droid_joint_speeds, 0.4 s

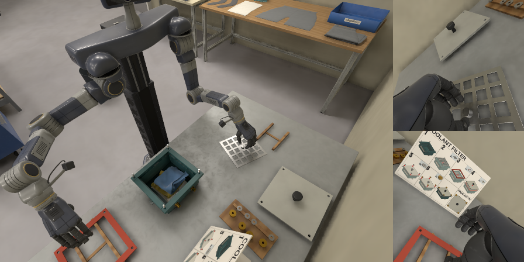R joints 96 78 -69 73 91 -68 -28, 430 -599 240, 9 0 -100, 100 1 9, 55, tips 15 12 124, 21 82 125, 4 82 125, -13 82 121, -28 84 109. L joints -7 21 -1 88 -4 -73 8, 558 144 39, 0 0 -100, -100 0 0, 28, tips 15 -25 124, 21 -69 126, 4 -69 125, -12 -69 122, -27 -70 109. Torso joints 646. Base. Camera 850 -464 916, -47 44 -76, 73 68 -5

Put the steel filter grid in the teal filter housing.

[0.00, 0.00, 0.00, 0.00, 0.00, 0.00, 0.00, 0.43, 0.000, 0.000, 0.000, 0.000, 0.000, 0.000, 0.000, 0.000, 0.000, 0.000, 0.000, 0.000, 0.000, 0.000, 0.000, 0.00, -0.01, 0.00, -0.03, 0.00, 0.03, 0.00, 0.71, 0.000, 0.000, 0.000, 0.000, 0.000, 0.000, 0.000, 0.000, 0.000, 0.000, 0.000, 0.000, 0.000, 0.000, 0.000, 0.000, 0.000, 0.000, 0.000]
